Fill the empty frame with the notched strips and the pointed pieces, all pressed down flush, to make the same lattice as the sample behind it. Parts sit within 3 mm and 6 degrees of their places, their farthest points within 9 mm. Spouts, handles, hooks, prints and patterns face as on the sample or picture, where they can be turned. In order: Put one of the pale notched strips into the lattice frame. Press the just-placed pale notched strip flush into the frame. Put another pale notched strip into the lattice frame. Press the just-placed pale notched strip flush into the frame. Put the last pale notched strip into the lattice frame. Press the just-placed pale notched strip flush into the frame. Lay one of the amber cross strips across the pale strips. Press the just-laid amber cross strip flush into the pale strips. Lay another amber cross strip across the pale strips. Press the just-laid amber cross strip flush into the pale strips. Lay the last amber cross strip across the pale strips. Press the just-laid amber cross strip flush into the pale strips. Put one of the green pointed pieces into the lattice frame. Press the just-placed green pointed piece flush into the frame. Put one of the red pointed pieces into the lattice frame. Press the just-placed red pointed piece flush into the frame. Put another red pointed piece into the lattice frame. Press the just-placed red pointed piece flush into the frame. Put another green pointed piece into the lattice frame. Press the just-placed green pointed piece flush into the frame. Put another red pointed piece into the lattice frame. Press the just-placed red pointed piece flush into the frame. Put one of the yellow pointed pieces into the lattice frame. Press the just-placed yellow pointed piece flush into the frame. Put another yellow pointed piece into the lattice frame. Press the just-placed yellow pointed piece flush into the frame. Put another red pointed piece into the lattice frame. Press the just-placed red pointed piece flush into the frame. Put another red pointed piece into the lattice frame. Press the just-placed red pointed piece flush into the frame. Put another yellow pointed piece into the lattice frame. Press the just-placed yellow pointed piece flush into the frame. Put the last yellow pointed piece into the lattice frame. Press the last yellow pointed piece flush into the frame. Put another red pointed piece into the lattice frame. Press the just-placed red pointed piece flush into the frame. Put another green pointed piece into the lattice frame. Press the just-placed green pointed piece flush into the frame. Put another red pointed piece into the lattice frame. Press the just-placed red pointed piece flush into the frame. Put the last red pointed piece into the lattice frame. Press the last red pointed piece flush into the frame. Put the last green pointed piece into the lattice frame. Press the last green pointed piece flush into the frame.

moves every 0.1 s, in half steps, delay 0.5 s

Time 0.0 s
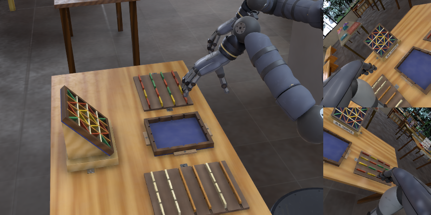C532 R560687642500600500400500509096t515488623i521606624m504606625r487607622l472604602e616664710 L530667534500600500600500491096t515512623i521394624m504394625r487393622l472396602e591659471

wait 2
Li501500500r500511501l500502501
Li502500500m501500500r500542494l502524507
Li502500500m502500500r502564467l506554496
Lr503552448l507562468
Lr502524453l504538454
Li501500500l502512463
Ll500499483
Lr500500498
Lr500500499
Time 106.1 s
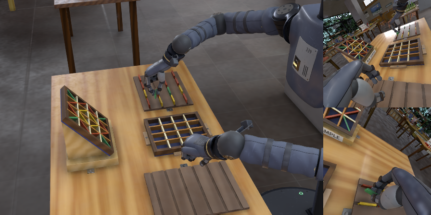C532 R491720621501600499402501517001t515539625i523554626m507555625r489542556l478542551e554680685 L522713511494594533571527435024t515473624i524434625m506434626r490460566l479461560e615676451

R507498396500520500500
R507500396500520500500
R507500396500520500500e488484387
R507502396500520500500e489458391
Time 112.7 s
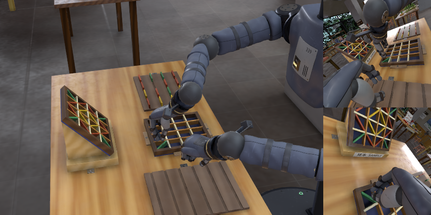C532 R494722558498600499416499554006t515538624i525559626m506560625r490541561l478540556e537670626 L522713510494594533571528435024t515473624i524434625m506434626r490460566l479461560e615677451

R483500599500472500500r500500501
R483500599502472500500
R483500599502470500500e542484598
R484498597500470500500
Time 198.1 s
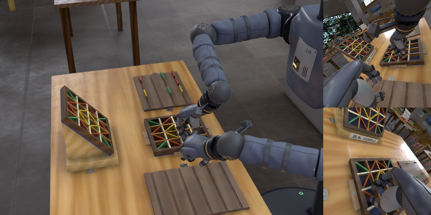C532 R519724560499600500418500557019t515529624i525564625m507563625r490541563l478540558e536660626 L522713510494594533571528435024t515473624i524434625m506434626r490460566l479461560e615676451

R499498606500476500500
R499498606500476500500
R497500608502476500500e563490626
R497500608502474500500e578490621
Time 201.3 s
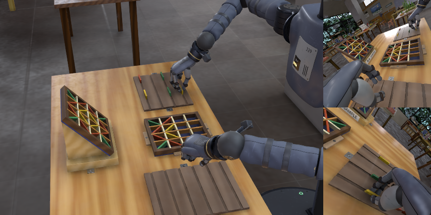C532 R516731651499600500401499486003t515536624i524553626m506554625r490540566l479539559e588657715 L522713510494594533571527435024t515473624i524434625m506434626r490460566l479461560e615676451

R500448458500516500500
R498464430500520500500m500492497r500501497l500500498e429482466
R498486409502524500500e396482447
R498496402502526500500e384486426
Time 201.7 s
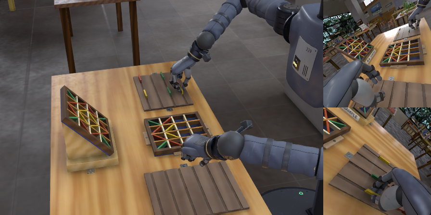C532 R516729651500600500401500486001t515538624i524553625m506554624r490540562l479539556e589657715 L522713511494594533571527435024t515473624i524434625m506434626r490460566l479461560e615676451

R501500400500524500500r499501498l500501498e387488410
R500498402500524502500e396490401
R500498402500526502500
R501500400500526500500
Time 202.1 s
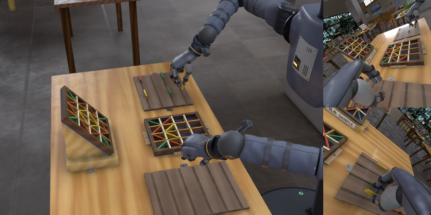C532 R516720639499600500400499499001t515537624i524553625m506554625r491541558l479540553e574654708 L522713511494594533571527435024t515473624i524434625m506434626r490460566l479461560e615676451

R501500400500524500500r500502499l500501500
R500500402500524502500e442504377
R500500402500526502500e455504376 Le502502500
R501498400500526500500
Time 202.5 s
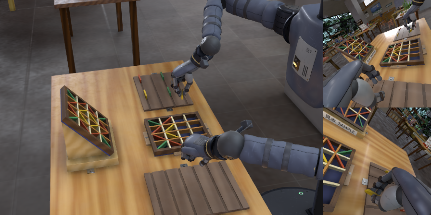C532 R516720617499600501402498518001t515537624i524553625m506554625r490542556l479541551e551652687 L522713510494594533571527435024t515473624i524434625m506434626r490460566l479461560e615676451

R502500402500524500500
R500504408500522502500e490494387
R501512422500520502500e497488395
R500520452500512502500
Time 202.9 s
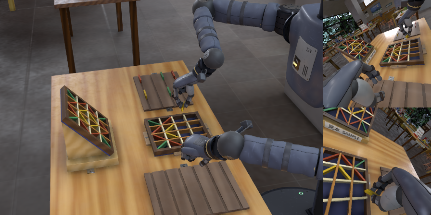C532 R516720598498600502406498535001t515537624i524553625m506554625r490543556l478542551e540653667 L522713510494594533571527435024t515473624i524434625m506434626r490460566l479461560e615675451

R502528482500504500500
R498518498
R498506502
hold
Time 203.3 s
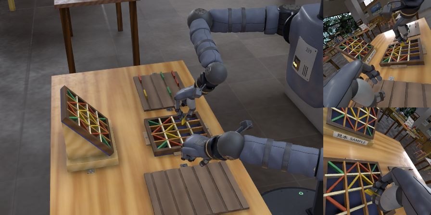C532 R516720576498600502415497552001t515537624i524553625m506554625r490543555l478542551e535655640 L522713510494594533571527435024t515473624i524434625m506434626r490460566l479461560e615676451

hold
R500502500509504493500
R498506500515508489500
R498508498511506493500
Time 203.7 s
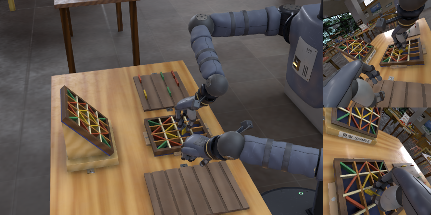C532 R516725570498600503418497557001t515537624i524553625m506554625r490543555l478542551e535657631 L522713510494594533571527435024t515473624i524434625m506434626r490460566l479461560e615676451

R500510500
R500508500
R498506500
R500504500496500502500
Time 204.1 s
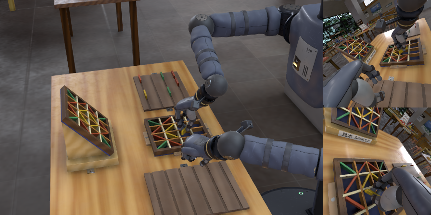C532 R516725570501600507419497558001t515537624i524553625m506554625r490543555l478542551e535657628 L522713511494594533571527435024t515473624i524434625m506434626r490460566l479461560e615676451

R502504500494500503500
R502504502492500505500
R504506502492500505500
Ri497490496m500491495
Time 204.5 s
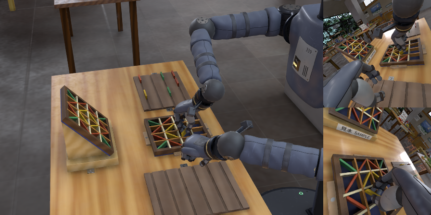C532 R516727570503599510420497560001t515537624i524553625m506554625r490543555l478542551e535658627 L522713510494594533571527435024t515473624i524434625m506434626r490460566l479461560e615676451

R502504500
hold
hold
R502500500t501511496i498493497m499494496
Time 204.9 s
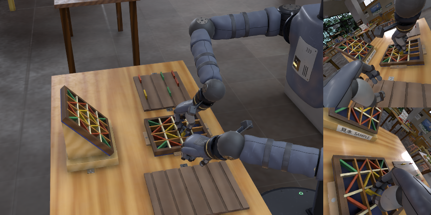C532 R516728570501600506420497560001t515538624i524553625m506554625r490543555l478542551e535659629 L522713510494594533571528435024t515473624i524434625m506434626r490460566l479461560e615676451

Rt500504499i499497499m499498499
R500498500t500499500i500501500m500501500
Rt500498500i500502500m500502500
R500494500t500497500i500503500m500503500
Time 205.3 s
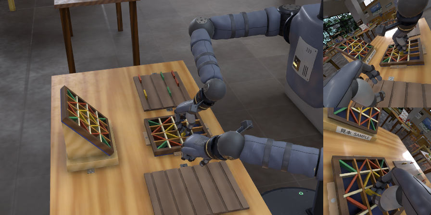C532 R516728570500600504420498560001t515538624i524553625m508554625r490543555l478542551e535659630 L522713511494594533571527435024t515473624i524434625m506434626r490460566l479461560e615676451

R500488500t500497500i500503500m500503500
R500482502496500500500
R502478502492500499500t501500500i500504500m500503500r500498504l501498502
R502484502t500500501m499502500l500499503e497484510
Rr500498507l501498506e502488502
Rr500500504l500500504
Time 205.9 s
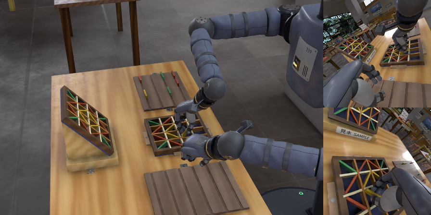C532 R516727570500600504420498560008t515534624i524556626m507558625r490543555l478542551e535659630 L522713510494594533571527435024t515473624i524434625m506434626r490460566l479461560e615676451

Rr500500502l500499502
Rt500506500i500495500m500495500r500499504l500499503
R500502502t500507500i500494500
R500504502t500507500i500494500m500495500
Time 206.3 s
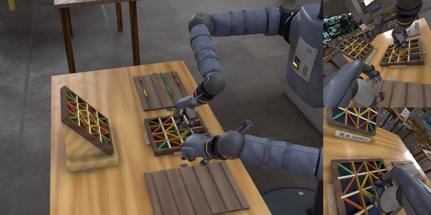C532 R517724570500600500420500560012t515533624i524560626m507560625r490541559l478541553e535656633 L522713511494594533571527435024t515473624i524434625m506434626r490460566l479461560e615676451

R500504500500502500500t500506500i500494500m500494500
R500506500t500504498i500498499m500498499
R500512500t501513495i498494497m499494497r500500499l501501499
R500516500t502522490i497489495m499490494r500500497l501500497
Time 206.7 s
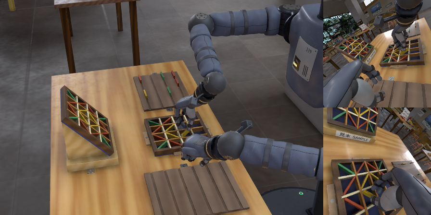C532 R517724570500600500420500560005t515537625i524557626m507557626r490540565l478539559e535656633 L522713510494594533571527435024t515473624i524434625m506434626r490460566l479461560e615676451

R500518500t502516495i498493498m499493497l501501497
R500520502t502510497i499495499m500495498r500500497
R500520502t501506498i499497499m499497499r500500497l500501498
R500516502t501505498r500501498
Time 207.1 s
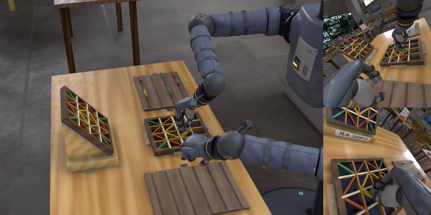C532 R517725570500600500420500561000t515542624i524552625m507553625r490540566l478539559e535657632 L522713510494594533571527435024t515473624i524434625m506434626r490460566l479461560e615676451

Rt501506498
Rr500501500l500500501
R500514502r500500501
hold
